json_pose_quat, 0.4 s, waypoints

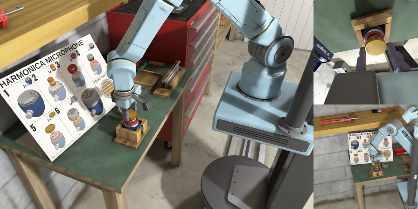R 450 339 109, 0 0 -100, 0 -100 0, 44. Base. Camera 90 904 667, 32 -72 -61, -92 -40 -1
{"arm": {"position": [0.450, 0.339, 0.109], "rotation": [0.002, 1.000, -0.001, -0.002], "gripper": 0.044}, "base": [0.000, 0.000, 0.000]}

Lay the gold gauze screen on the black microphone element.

{"arm": {"position": [0.451, 0.339, 0.100], "gripper": 0.041}}
